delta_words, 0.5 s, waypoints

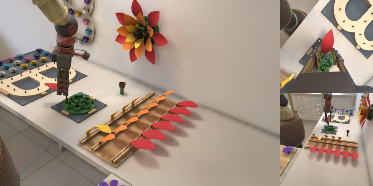R -286 571 976, -15 98 10, -13 -12 98, 38. Base. Camera 647, 3 51 86, 100 -6 0

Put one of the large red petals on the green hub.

R right 1 down 7 tipaway 0 close 1 B500500500
